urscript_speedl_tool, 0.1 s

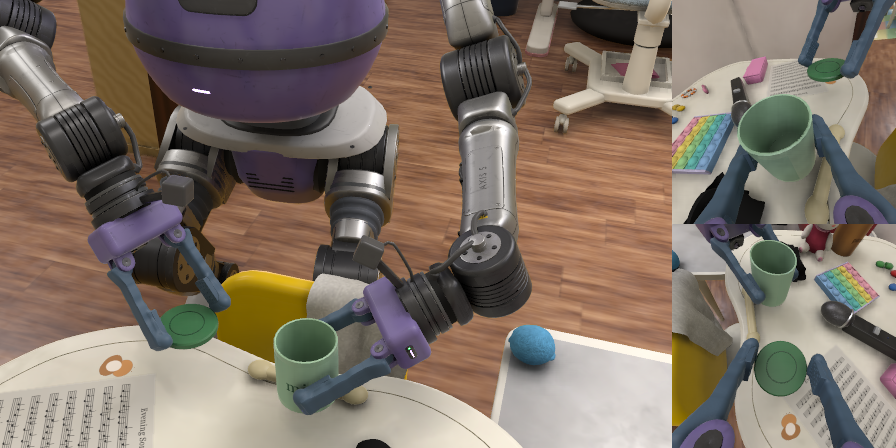R -154 516 570, 49 76 -43, -66 0 -75, 62. L -33 540 516, -88 41 -24, -26 0 97, 59. Camera 615, 0 57 82, 100 0 0

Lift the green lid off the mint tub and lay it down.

speedl(in_tool([-0.096, -0.001, 0.088, 0.00, 0.00, 0.00]), a=5) # right
rq_move(122) # right
speedl(in_tool([-0.066, -0.091, -0.176, 0.35, 0.04, -0.18]), a=5) # left
rq_move(128) # left
